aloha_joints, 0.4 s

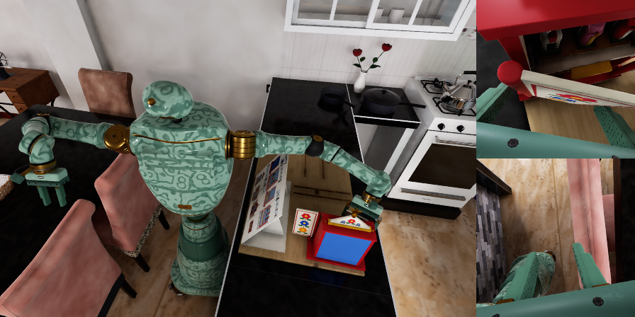R joints 55 99 -23 136 -114 111 6, 310 -381 365, 33 0 -94, 0 -100 0, 46. L joints 120 115 -122 55 148 -96 -68, 176 722 130, 45 -31 -84, -57 -82 0, 108. Torso joints 448. Base. Camera 812 288 1071, -73 -6 -68, -8 100 -1
[2.089, 1.999, -2.124, 0.957, 2.579, -1.677, -1.188, 0.98, 0.960, 1.728, -0.407, 2.373, -1.991, 1.945, 0.096, 0.41, 0.448, 0.000, 0.000, 0.000]

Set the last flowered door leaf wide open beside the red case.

[1.879, 2.069, -1.834, 1.043, 2.565, -1.755, -0.977, 0.98, 0.963, 1.733, -0.412, 2.373, -1.986, 1.939, 0.097, 0.41, 0.448, 0.000, 0.000, 0.000]
